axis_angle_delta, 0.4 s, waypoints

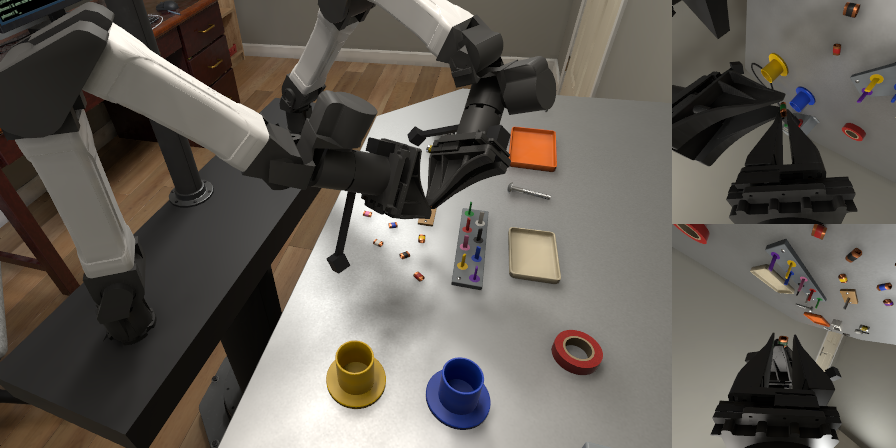R 420 -23 945, 66 60 -45, -74 61 -29, 25. L 435 -4 955, -6 -84 -54, 55 42 -72, 7. Camera 517 -544 1389, -31 68 -66, 93 36 -6

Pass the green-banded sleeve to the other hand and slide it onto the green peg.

right position: -0.1 0.0 0.1; rotation: 0.57 -0.30 0.77 0.2; gripper: 2.8
left position: -0.1 0.3 0.1; rotation: 0.46 -0.20 -0.86 0.8; gripper: 0.2
